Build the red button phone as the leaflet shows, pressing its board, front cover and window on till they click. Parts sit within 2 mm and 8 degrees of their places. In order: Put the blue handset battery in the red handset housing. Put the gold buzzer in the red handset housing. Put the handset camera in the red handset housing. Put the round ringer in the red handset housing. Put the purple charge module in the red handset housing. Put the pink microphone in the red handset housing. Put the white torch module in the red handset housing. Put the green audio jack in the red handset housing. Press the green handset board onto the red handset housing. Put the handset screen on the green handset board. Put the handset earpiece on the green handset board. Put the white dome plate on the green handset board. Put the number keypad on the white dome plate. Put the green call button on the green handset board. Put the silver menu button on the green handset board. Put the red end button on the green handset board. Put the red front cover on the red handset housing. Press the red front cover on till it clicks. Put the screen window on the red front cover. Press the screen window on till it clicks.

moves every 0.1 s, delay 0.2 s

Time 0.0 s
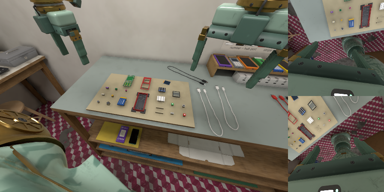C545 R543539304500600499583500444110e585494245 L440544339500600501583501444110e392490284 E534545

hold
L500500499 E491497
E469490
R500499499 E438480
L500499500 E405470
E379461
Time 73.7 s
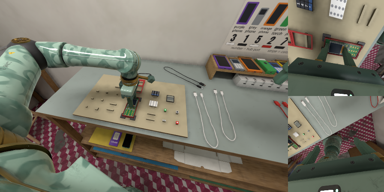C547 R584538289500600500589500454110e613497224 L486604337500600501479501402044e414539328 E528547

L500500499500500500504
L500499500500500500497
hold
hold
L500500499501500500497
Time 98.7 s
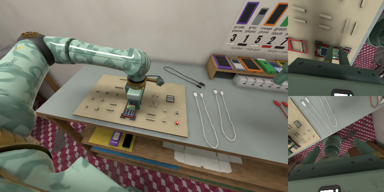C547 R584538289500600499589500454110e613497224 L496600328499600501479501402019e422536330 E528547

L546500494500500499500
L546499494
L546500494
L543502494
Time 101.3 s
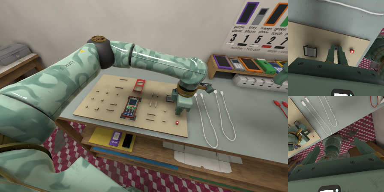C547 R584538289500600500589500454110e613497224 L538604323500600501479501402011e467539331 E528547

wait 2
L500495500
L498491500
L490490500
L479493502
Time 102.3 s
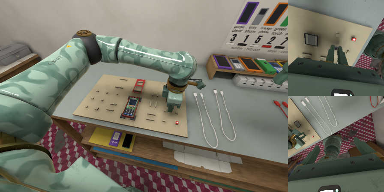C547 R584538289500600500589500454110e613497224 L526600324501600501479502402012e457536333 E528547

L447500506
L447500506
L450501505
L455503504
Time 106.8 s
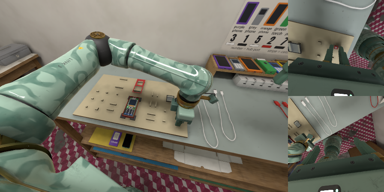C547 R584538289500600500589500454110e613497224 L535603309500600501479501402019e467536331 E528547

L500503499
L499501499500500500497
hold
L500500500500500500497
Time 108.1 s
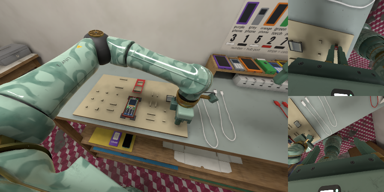C547 R584538289500600500589500454110e613497224 L533601310500600502478502402012e465535331 E528547

L456496517
L454498518
L453499518
L453500518
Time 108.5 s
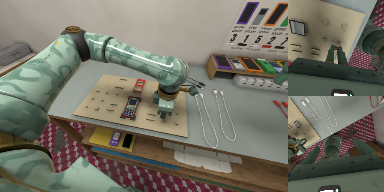C547 R584538289500600500589500454110e613497224 L517599316501600502478502402012e448534334 E528547

L456501517
L460503515
L469505511
L480505508
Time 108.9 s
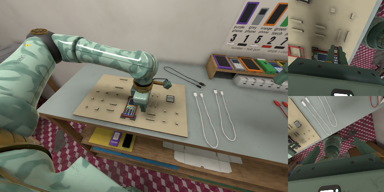C547 R584538289500600500589500454110e613497224 L497599324501600502478502402012e425535331 E528547

L490506504
L497506501
L500504500
hold
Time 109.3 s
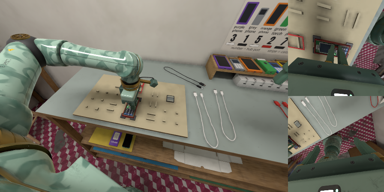C547 R584538289500600500589500454110e613497224 L488602328500600501478501402012e416537328 E528547

hold
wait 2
L500500499499500500504
hold
hold
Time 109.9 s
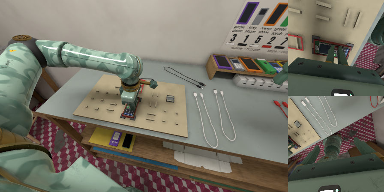C547 R584538289500600500589500454110e613497224 L488603328500600501478501402012e416538328 E528547

hold
hold
hold
L499496500
L500493502
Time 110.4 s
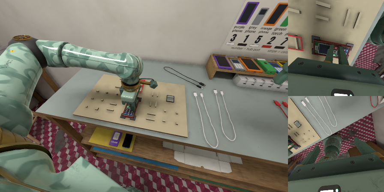C547 R584538289500600500589500454110e613497224 L488603328500600500478500402016e416538328 E528547

L501492510
L503494521
L504495533
L505496542501499500500
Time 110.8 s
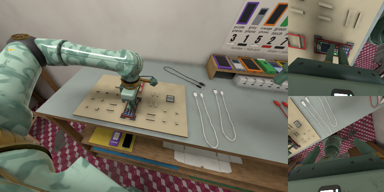C547 R584538289500600500589500454110e613497224 L488601330500600501478501402016e416537328 E528547

L506498544
L506499545
L506499545
L505500544
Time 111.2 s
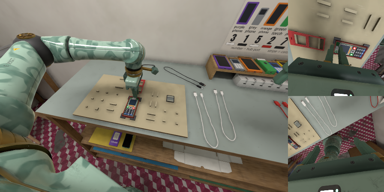C547 R584538289500600500589500454110e613497224 L490599347500600500479500402016e420537330 E528547

L504505536
L503509525
L501508513
L501505504
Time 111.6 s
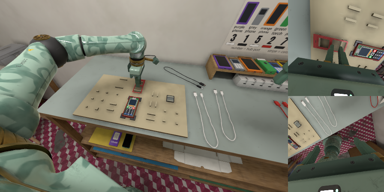C547 R584538289500600500589500454110e613497224 L492600365500600500479500402016e428539332 E528547

L500502500
hold
L500500500
L500500500
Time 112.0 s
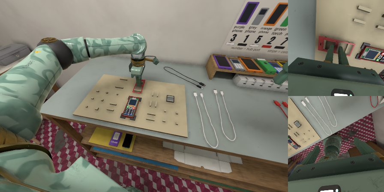C547 R584538289500600500589500454110e613497224 L492603369500600501479500402016e430541332 E528547

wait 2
L500502499
L500505499
L500505499
hold
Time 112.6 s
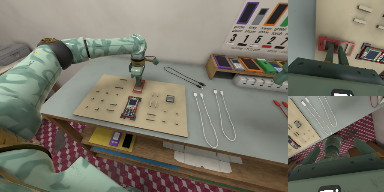C547 R584538289500600500589500454110e613497224 L492604369500600501479501402016e430542332 E528547

hold
L500500500500500500497
L499500500500500500496
hold
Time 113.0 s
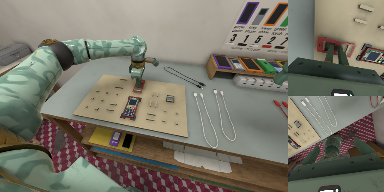C547 R584538289500600500589500454110e613497224 L492605369500600501479501402014e430542332 E528547

L500499499500500500497
hold
hold
hold
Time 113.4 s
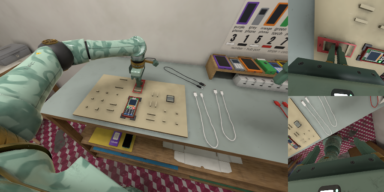C547 R584538289500600500589500454110e613497224 L492605369500600501479501402009e430542332 E528547

hold
L500494500
L499488498
L497488489
L495491480
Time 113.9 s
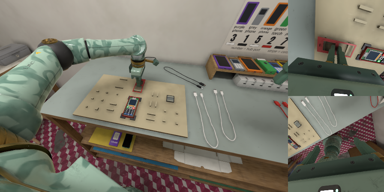C547 R584538289500600499589500454110e613497224 L493603369500600501479501402009e430542332 E528547

L493493470
L491494462
L491496458
L491499457
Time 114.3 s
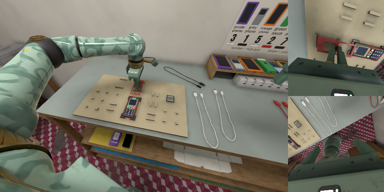C547 R584538289500600499589500454110e613497224 L490600358500600501479501402009e424539331 E528547

L490500457
L491501459
L492504467
L494507476
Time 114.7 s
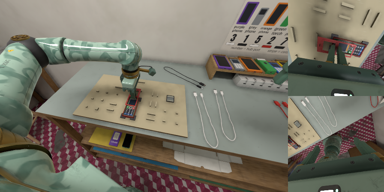C547 R584538289500600499589500454110e613497224 L486599340500600502479502402009e416538328 E528547

L497508487
L500507496
L500504499
hold
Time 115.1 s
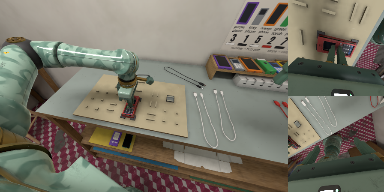C547 R584538289500600500589500454110e613497224 L484602332500600501479501402009e412539327 E528547

hold
L500500500
hold
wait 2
L500499499500500500504
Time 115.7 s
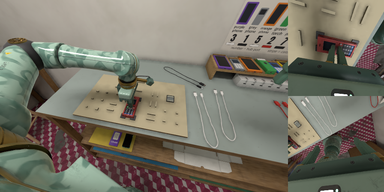C547 R584538289500600500589500454110e613497224 L484603332500600501479501402009e413539327 E528547

hold
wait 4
L500498500
L500497500500500500493e500495500
L501498502
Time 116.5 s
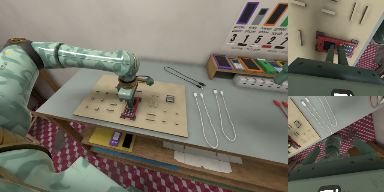C547 R584538289500600500589500454110e613497224 L485603332500600501479501402013e413539327 E528547

L501499504
L501501504
L500503501
L500505499
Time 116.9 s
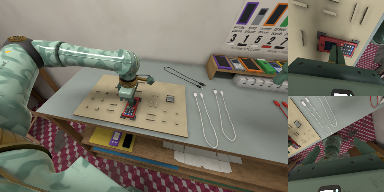C547 R584539289500600500589500454110e613497224 L485602333500600501479501402002e413538327 E528547

L500507499
L500511499
L500513499
L500513499
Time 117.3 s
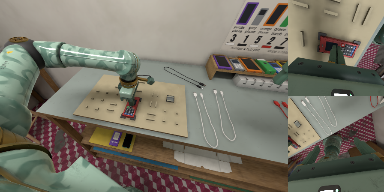C547 R584538289500600500589500454110e613497224 L485603334500600501479501402002e414539328 E528547

hold
hold
L499502499
L501493499500500500540
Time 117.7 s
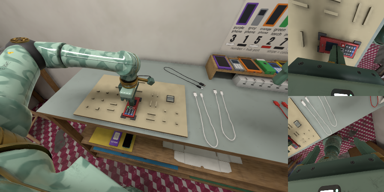C547 R584539289500600500589500454110e613497224 L485604334500600501479501402002e414539328 E528547

L509490501500500500540
L519491503500500500540
L531494506
L540495509
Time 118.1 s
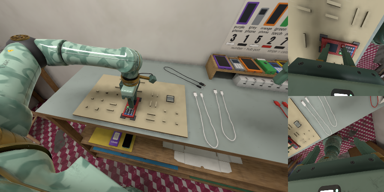C547 R584538289500600500589500454110e613497224 L488601334500600501479501402042e415538328 E528547

L545497510
L547498510501501499500
L547499510
L547500510
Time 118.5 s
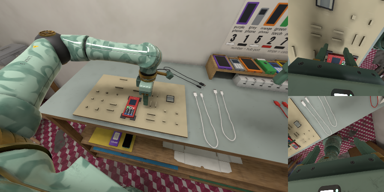C547 R584538289500600500589500454110e613497224 L506600338499600500479500402050e432536333 E528547

L545501509
L540503508
L530505507
L520506505
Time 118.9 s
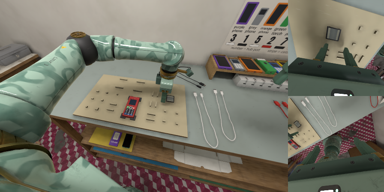C547 R584538289500600500589500454110e613497224 L526600342499600501478500402050e452537334 E528547

L510506502
L503505500
L500502500501500500500
hold
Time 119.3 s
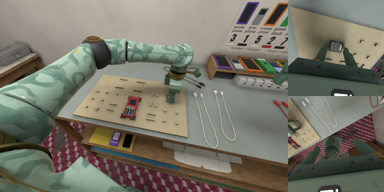C547 R584538289500600500589500454110e613497224 L533603344499600501478501402050e462540332 E528547

L500500500
hold
hold
hold
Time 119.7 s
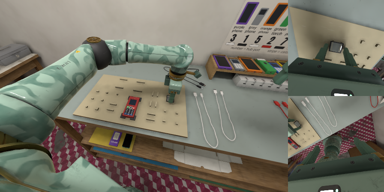C547 R584538289500600500589500454110e613497224 L534603344499600502478502402050e463540332 E528547

L499502499500499500500
L499505499
L499505500
hold
L500500499
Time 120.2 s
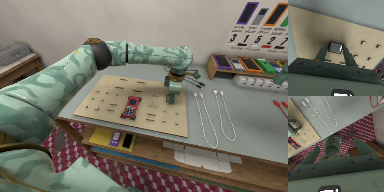C547 R584538289500600500589500454110e613497224 L533605344499600502479501402050e463541332 E528547

L500500499500500500497
hold
L500499500500500500497
hold
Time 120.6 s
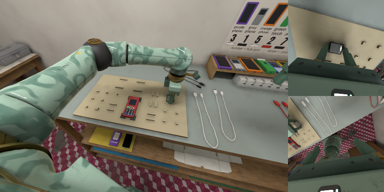C547 R584538289500600500589500454110e613497224 L533605344499600502479501402047e463541332 E528547

L499499499500500499497
hold
L500500500
hold
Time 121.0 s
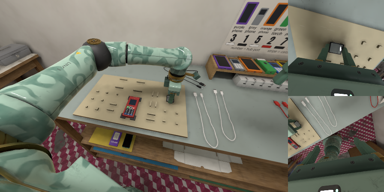C547 R584539289500600500589500454110e613497224 L533605344500600502479502402043e462541332 E528547

hold
hold
L499494499
L497489499
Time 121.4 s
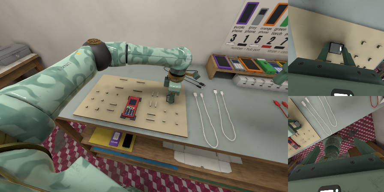C547 R584539289500600500589500454110e613497224 L534605344500600502479501402043e462541332 E528547

L487488498
L475490496
L461493494
L451494493499500501500
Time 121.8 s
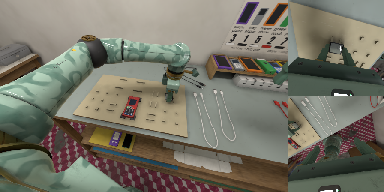C547 R584539289500600500589500454110e613497224 L529601343500600502479502402043e459539333 E528547

L447497492
L446499491
L446500491
L448500492
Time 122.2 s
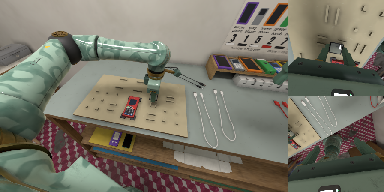C547 R584539289500600500589500454110e613497224 L509599340500600502479501402043e440537334 E528547

L458503494
L470507495
L484508497
L495506499
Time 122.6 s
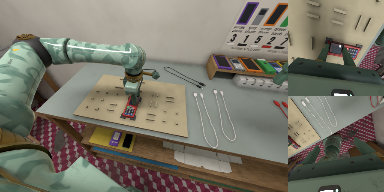C547 R584538289500600500589500454110e613497224 L489600338500600501479501402043e418537329 E528547

L499504499
L500502500
L500500500
hold
